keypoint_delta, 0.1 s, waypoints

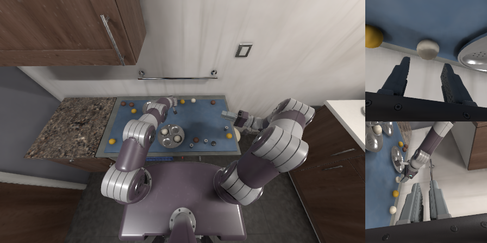R 238 581 418, -92 7 39, -7 -100 2, 16. L -104 787 709, -14 71 69, -98 1 -21, 53. Base. Head 0 57. Camera 1732, 0 84 54, 100 0 0

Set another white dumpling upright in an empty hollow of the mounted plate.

R500500500 L497518514504501500495500499 B500500500 E501500
